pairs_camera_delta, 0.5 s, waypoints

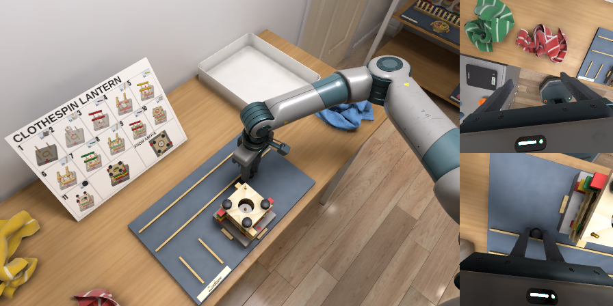R 61 62 1003, -2 56 83, -63 64 -44, 36. L -287 366 461, -3 56 83, 37 -77 53, 128. Base. Camera 898, 3 -56 -83

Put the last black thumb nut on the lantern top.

R: position x=+0 y=-1 z=-2 rotation rx=-0.4 ry=-0.2 rz=+0.1 grip=-36 | L: position x=+0 y=+0 z=+0 | base forward=+0 left=+0 turn_left=+0.0
